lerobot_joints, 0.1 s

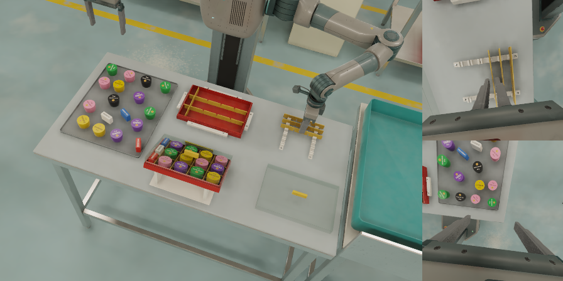R joints -7 118 16 124 -63 81 -143, 415 -436 234, 0 0 -100, 0 -100 0, 128. L joints 106 80 -114 121 -92 82 -48, 451 463 40, 0 0 -100, -100 -2 0, 17. Torso joints 635. Base. Camera 1521 318 1277, -57 -13 -81, -33 94 8
{"right_j1.pos": -7.3, "right_j2.pos": 117.5, "right_j3.pos": 15.9, "right_j4.pos": 123.5, "right_j5.pos": -63.0, "right_j6.pos": 81.1, "right_j7.pos": -143.0, "right_grip.pos": 100, "left_j1.pos": 106.5, "left_j2.pos": 79.8, "left_j3.pos": -113.9, "left_j4.pos": 121.3, "left_j5.pos": -91.9, "left_j6.pos": 81.9, "left_j7.pos": -47.8, "left_grip.pos": 13, "t1.pos": 635.5, "forward.pos": 0.0, "left.pos": 0.0, "turn_left.pos": 0.0}

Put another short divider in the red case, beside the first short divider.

{"right_j1.pos": -7.3, "right_j2.pos": 117.5, "right_j3.pos": 15.9, "right_j4.pos": 123.5, "right_j5.pos": -63.0, "right_j6.pos": 81.1, "right_j7.pos": -143.0, "right_grip.pos": 100, "left_j1.pos": 104.6, "left_j2.pos": 79.7, "left_j3.pos": -114.5, "left_j4.pos": 121.2, "left_j5.pos": -93.4, "left_j6.pos": 79.8, "left_j7.pos": -47.5, "left_grip.pos": 13, "t1.pos": 635.5, "forward.pos": 0.0, "left.pos": 0.0, "turn_left.pos": 0.0}
